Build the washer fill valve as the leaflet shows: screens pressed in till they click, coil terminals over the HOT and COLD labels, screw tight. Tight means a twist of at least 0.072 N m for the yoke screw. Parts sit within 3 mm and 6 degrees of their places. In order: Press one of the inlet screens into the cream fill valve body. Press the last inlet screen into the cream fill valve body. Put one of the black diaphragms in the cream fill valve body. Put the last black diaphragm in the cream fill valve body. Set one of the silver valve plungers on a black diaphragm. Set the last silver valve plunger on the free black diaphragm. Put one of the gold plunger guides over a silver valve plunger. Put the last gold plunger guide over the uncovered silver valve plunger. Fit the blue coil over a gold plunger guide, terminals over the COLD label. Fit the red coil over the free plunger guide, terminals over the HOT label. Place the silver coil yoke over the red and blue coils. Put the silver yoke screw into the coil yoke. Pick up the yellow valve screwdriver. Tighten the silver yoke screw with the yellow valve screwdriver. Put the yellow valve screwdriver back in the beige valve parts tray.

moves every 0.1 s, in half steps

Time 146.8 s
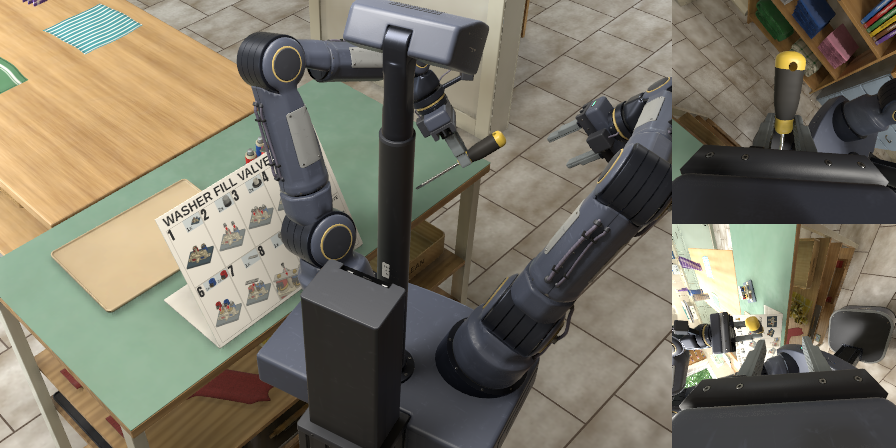C543 R598755570439571536561571464052e599699480 L560773584552579468485472405027e467698562

L597510479527546473500
L591510480527542473500
L583508481523536475500
L561506488517528480500
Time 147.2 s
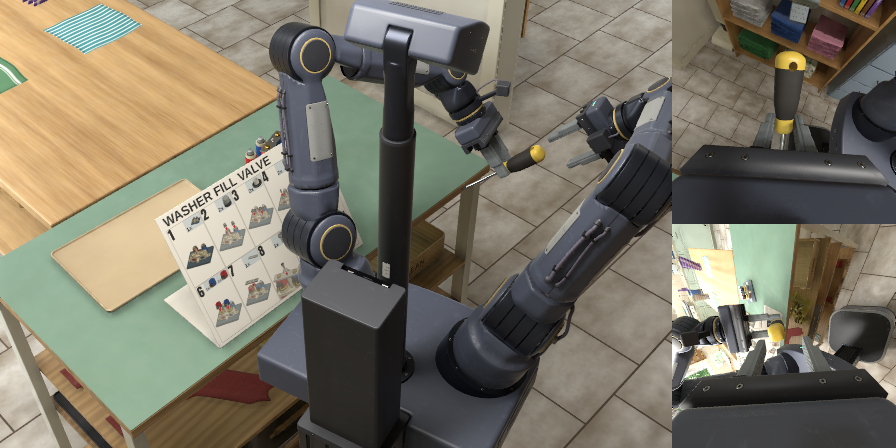C543 R598755570439571536561571464052e599699480 L579775580556576466454494412027e480699570

L536502494511516488500e529504511
L517500497506508492500
hold
hold
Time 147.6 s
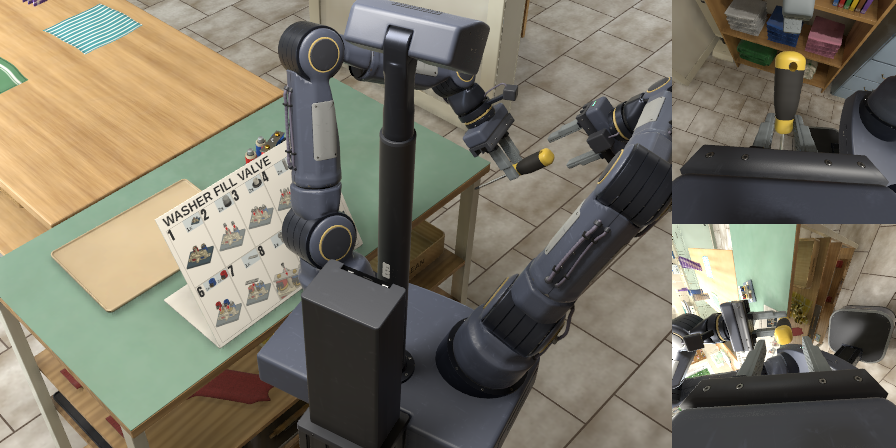C543 R598755570439571536561571464052e599699480 L582776579557574465448500414027e483699572

hold
hold
R497498498
R495498496 L496498499
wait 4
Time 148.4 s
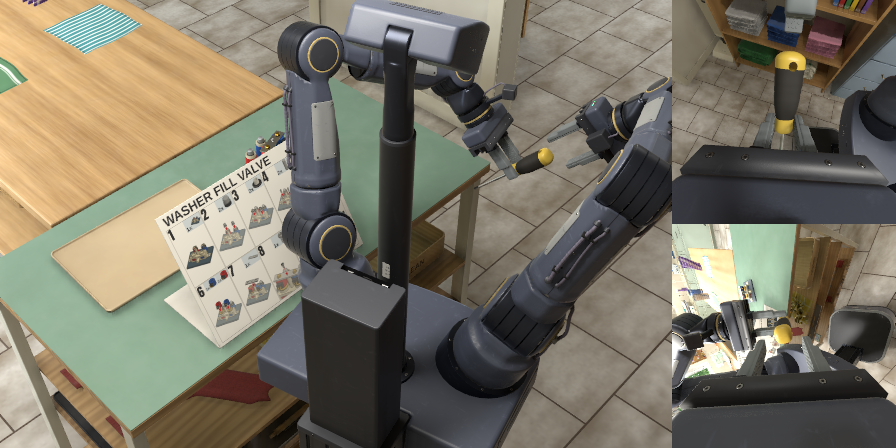C543 R597755570439571536561571464052e599699479 L582776580557574465449500414027e483699572

B500500503
B500499508
B501498514
B501497520
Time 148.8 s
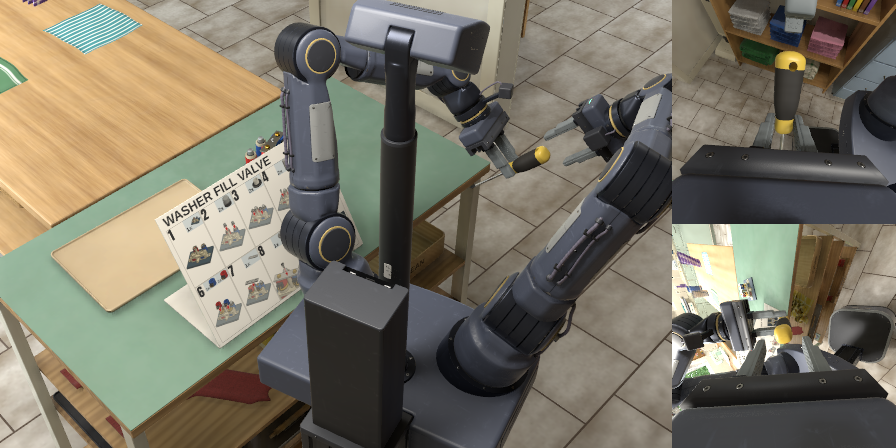C543 R596755572438571535562571466052e600699481 L580776581558574467451500413027e482699571

B501496527
B501496533
B501495537
B501494543
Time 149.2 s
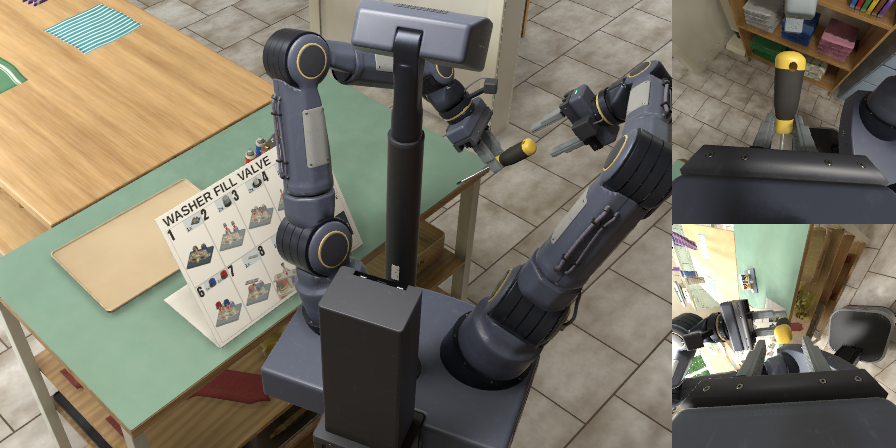C543 R590755579435571528565571472052e604699488 L574776587562574473460500408027e477699566

B502494547
B502493552
B502492558
B503492562
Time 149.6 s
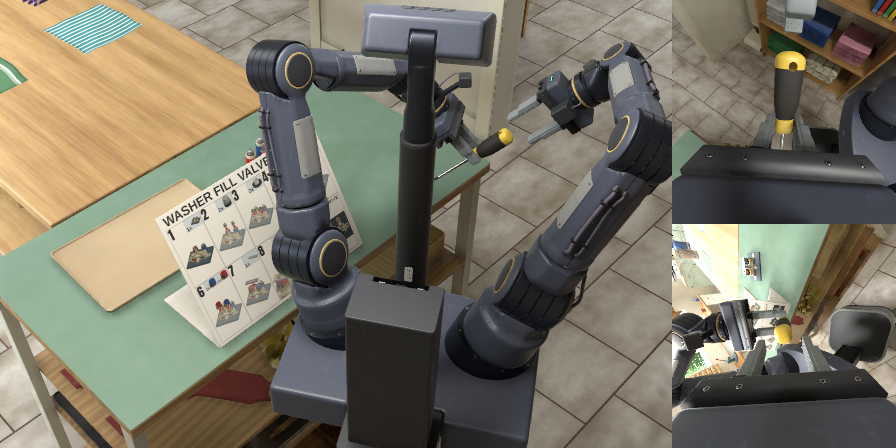C543 R580755589431571517569571483052e608699501 L562776594565574484476500403027e471699558

B503492566
B503491569
B503490573
B503490576
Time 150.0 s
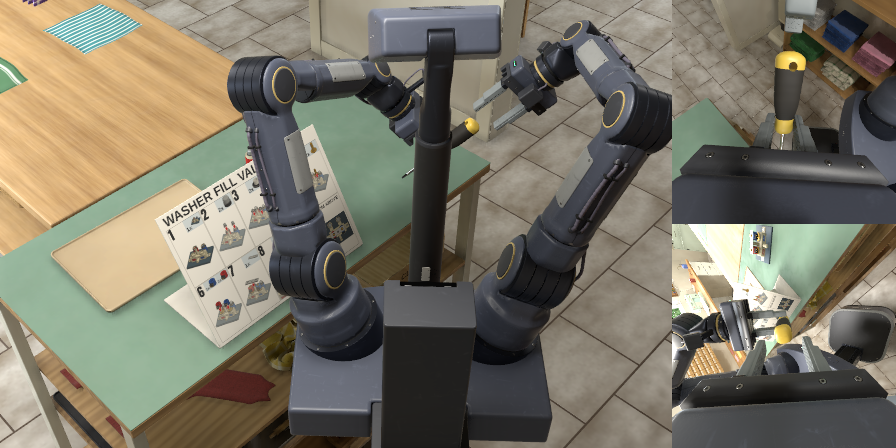C543 R564755599429571502571571498052e610699519 L546776600567574498497500400027e464699546

B503490578
B503489581
B504489584
B504489585
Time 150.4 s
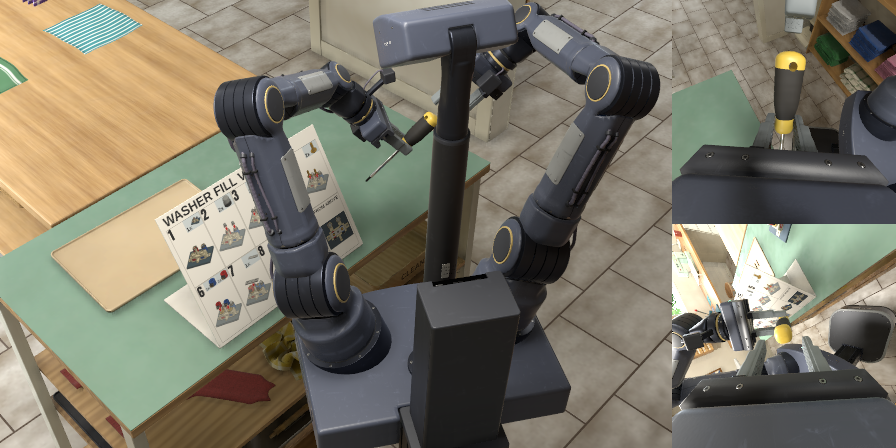C543 R544755606431571484569571516052e608699539 L526776602565574515522500402027e460699530

B504489584
B503489585
B503489586
B504489586
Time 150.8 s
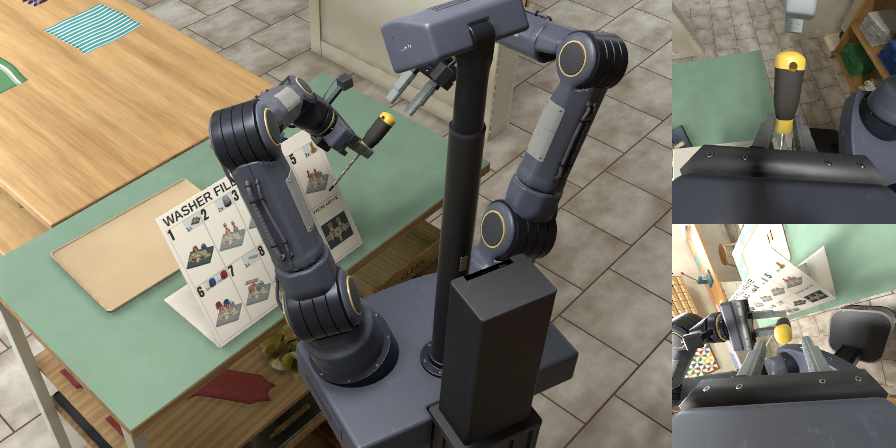C543 R521755608437571467562571533052e601699559 L505775600560574531546500411027e460699513

B504489584
B503489583
B503489583
B504489581
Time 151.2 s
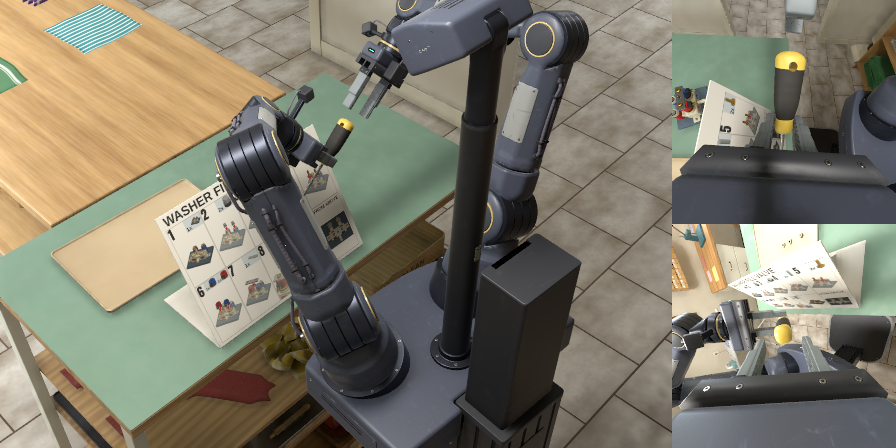C543 R500755604447571453552571548052e589699577 L486775592550574545567500426027e464699497

B504490577
B503490574
B502490572
B502491568
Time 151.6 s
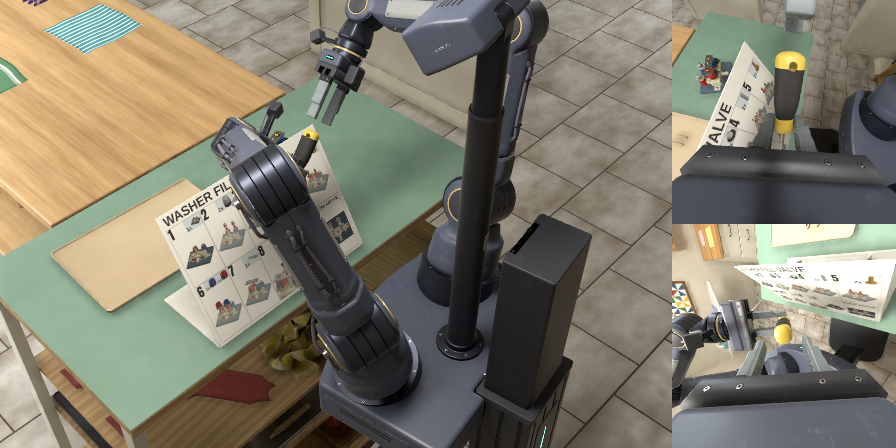C543 R482755596459571442541571558052e574699590 L472776582539574555582500442027e471699484

B503491566
B503492562
B502493556
B502493552
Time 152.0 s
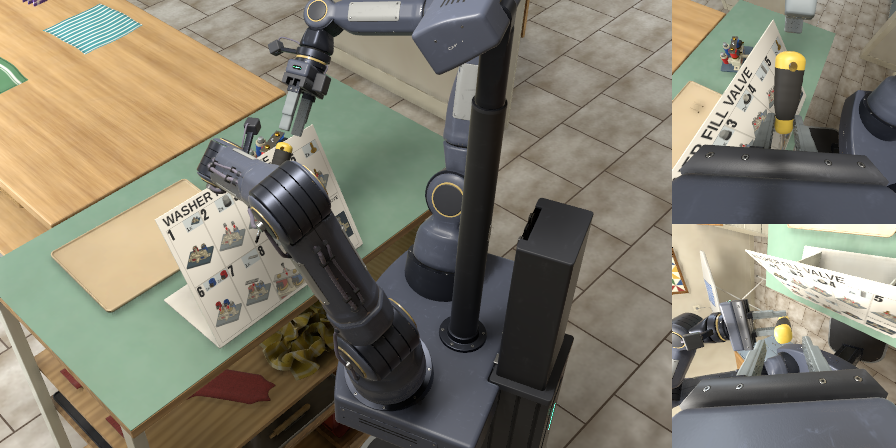C543 R469755587470571436530571564052e561699598 L461776571528574561591500458027e479699474

L502498497 B502494547
B502495542
B501495537
B501496530
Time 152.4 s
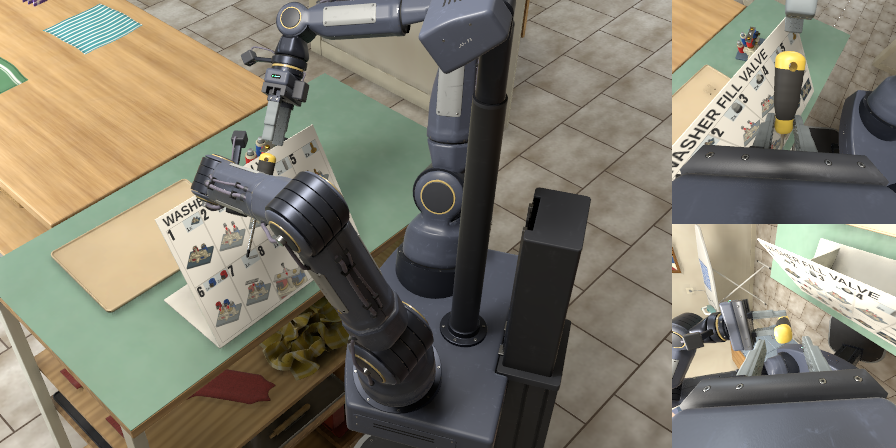C543 R461755580478571433522571567052e550699602 L456776563521574564595500469027e485699468

B501496525
B501497518
B500498512
B500500507
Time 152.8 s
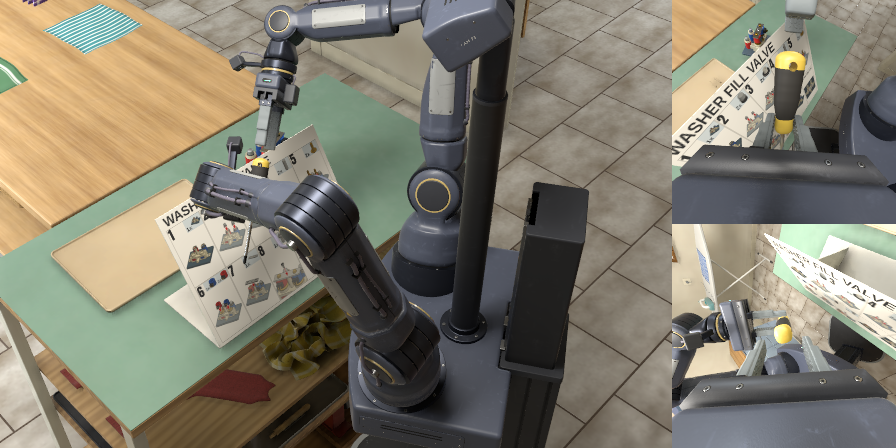C543 R459755577481571432518571568052e546699603 L454776560518574565596500474027e488699466

hold
hold
hold
hold
R498512489
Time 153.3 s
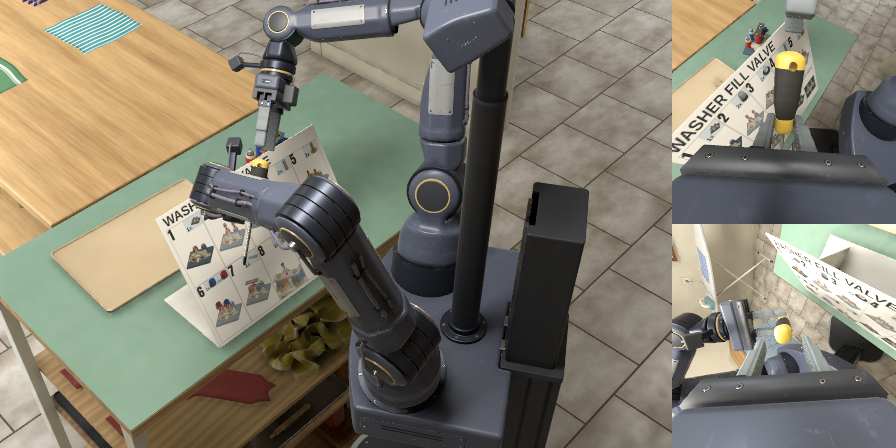C543 R459755576482571432518571568052e545699603 L454776559517574565597500474027e489699466

R494524478498500499500
R492532470
R493536462
R492538460
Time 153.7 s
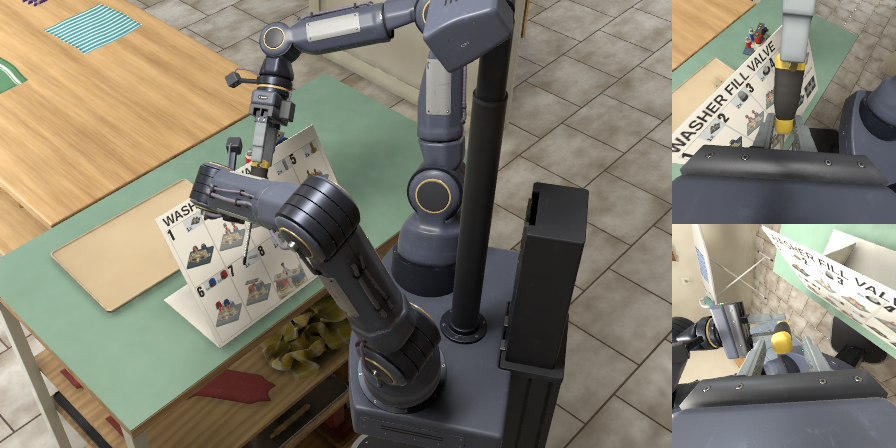C543 R457762570482570431518571568052e542699604 L454776559517574565597500474027e489699466

R493536462
R496526472499500502500
R497516480
R501508488
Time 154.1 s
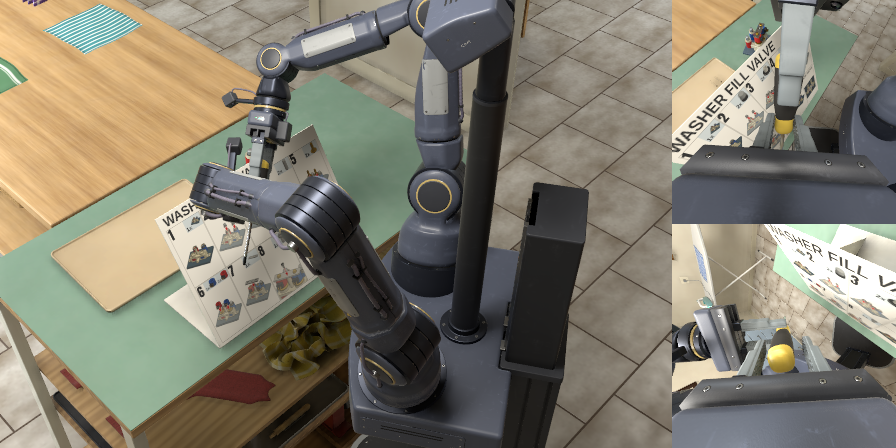C543 R455768564482570431518572567052e539699604 L454776559517574565597500474027e489699466

hold
hold
hold
R501500498500500500460
R501500498500500500460
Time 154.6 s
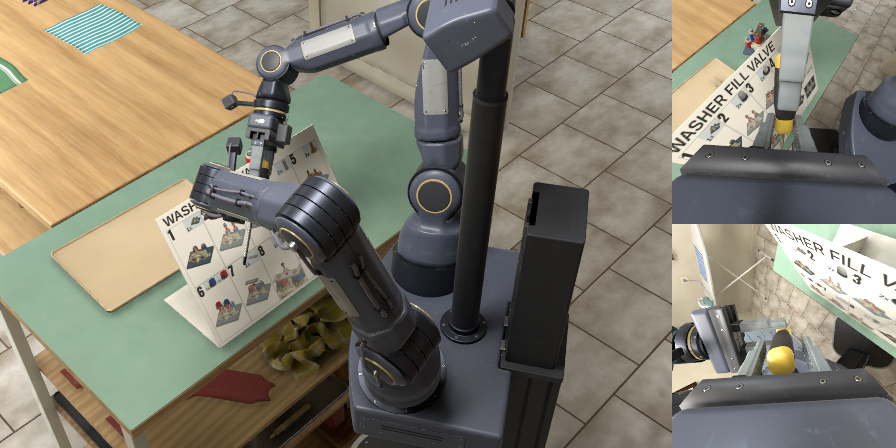C543 R455768564482570430518572567052e539699604 L454776559517574565597500474027e489699466

R501498498500500500460
hold
R503498500500500500460
R503500500502500501468
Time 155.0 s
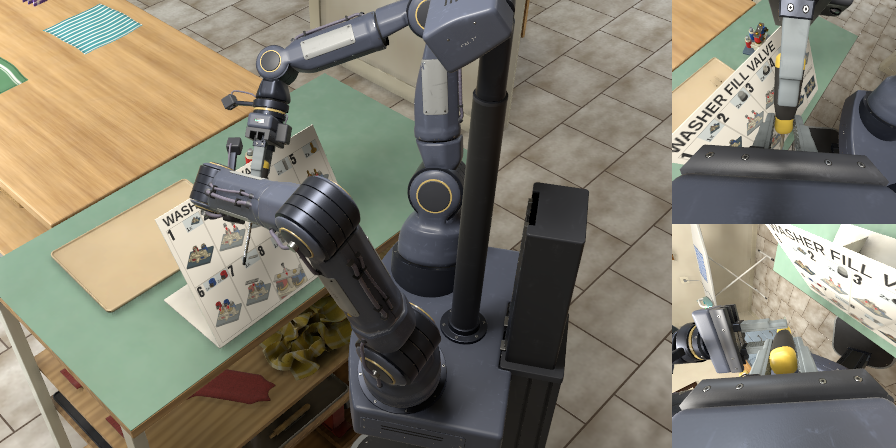C543 R455768564482570430518572567029e539699604 L454776559517574565597500474027e489699466

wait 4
L501498498500500500520
hold
hold
hold
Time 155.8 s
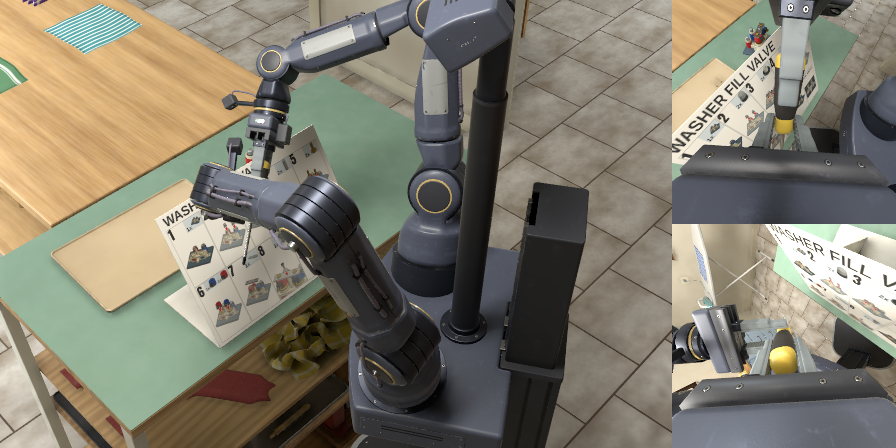C543 R455768564482570431518572568029e539699604 L454776559517574565597500474035e489699466

hold
hold
L501490491
L498476479
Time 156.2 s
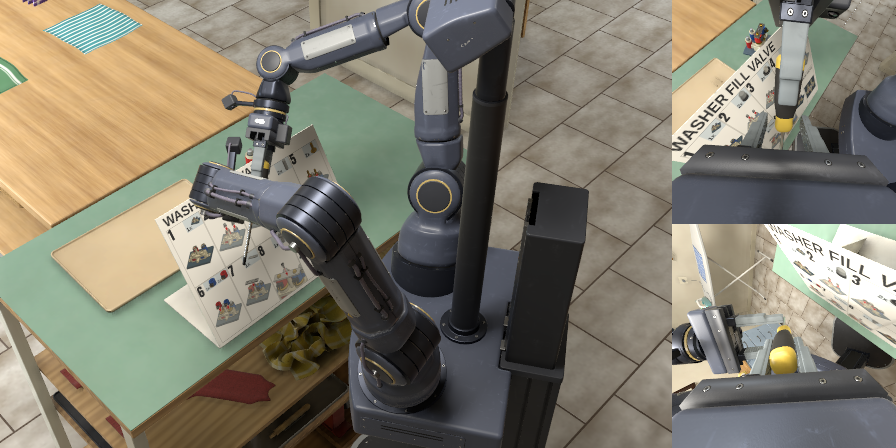C543 R455769564482570431518571568029e539699604 L453774558517574565597500474047e489699465

R496488505502496501500 L495462466
R485474517505492506500 L492456460
R472456534511484513500 L491458461
R460438548516478519500 L494468471
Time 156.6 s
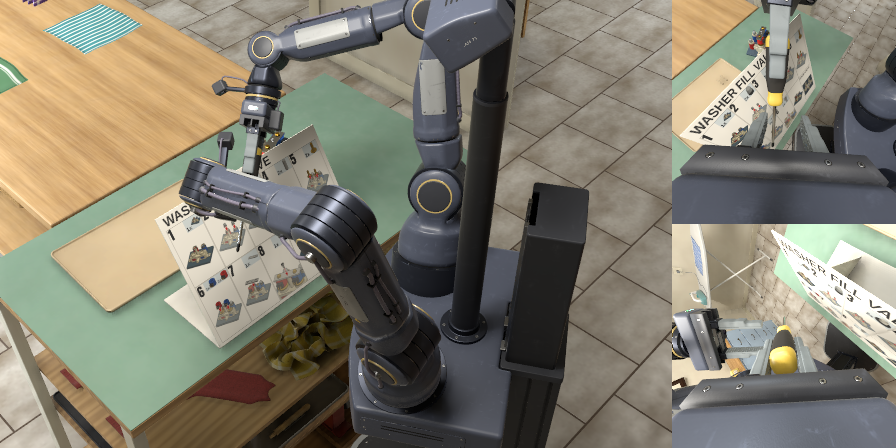C543 R451762569483573434507568573029e537700605 L451766550517574565597500474047e494698460

R455428559519472521500 L497482483
R454426563521470523500 L500492493
R456434567519468524500
R461442573521462525500
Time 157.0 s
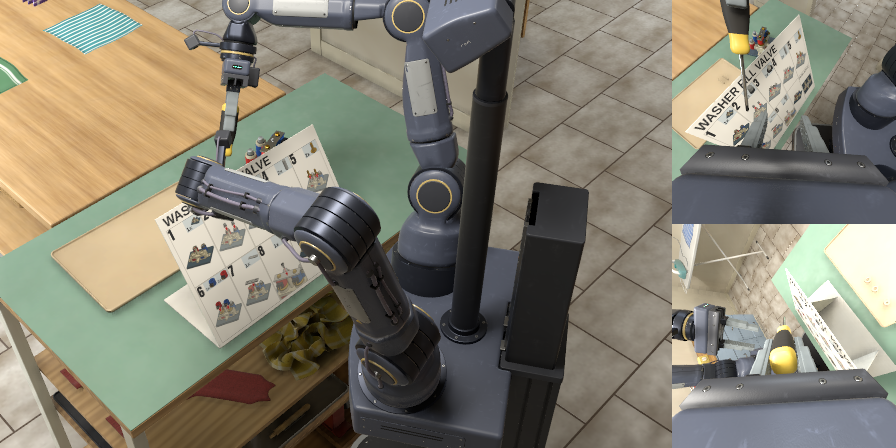C543 R440747584485580442478555581029e528702607 L451764549517574565597500474047e495698459

R468454581524460525500
R475466585525458523500
R482482589525454523500
R491498587525452523500
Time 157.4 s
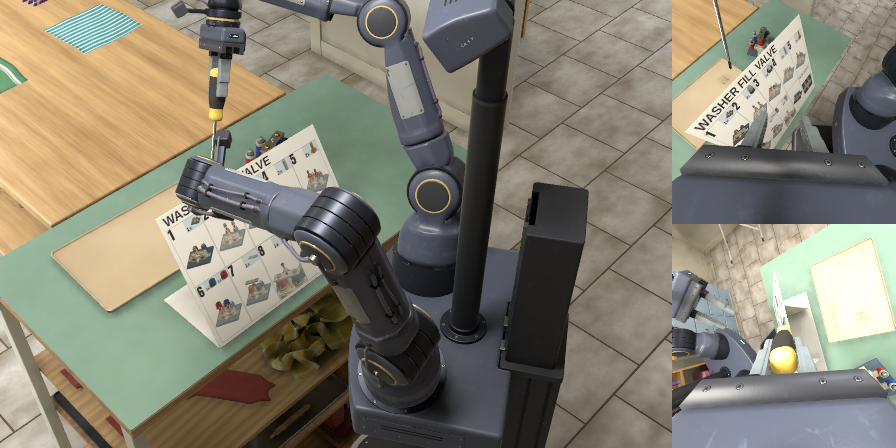C543 R435741603488587453443533575029e517706610 L451764549517574565597500474047e495698459

R501510587525452521500
R508522590526450519500
R515534591524450518500
R521544593523448517500
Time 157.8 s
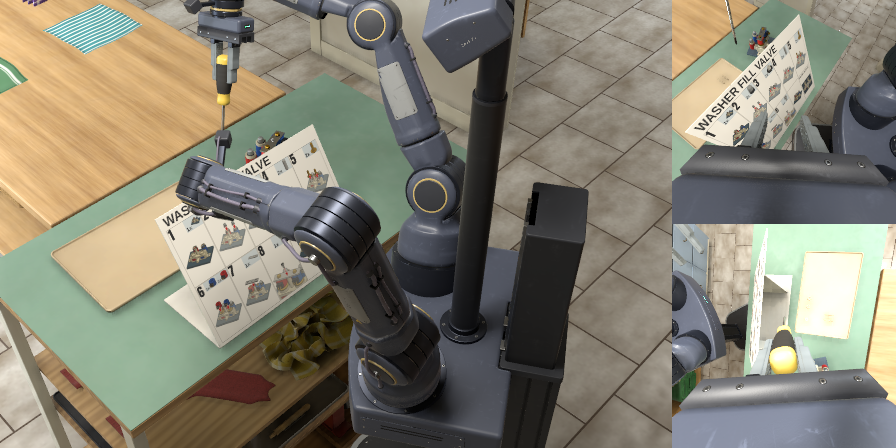C543 R437747623491593465416511552029e513710614 L451764549517574565597500474047e495698459

R525548588522450514500
R527552589523448512500
R528554590523446509500
R528556590521446508500
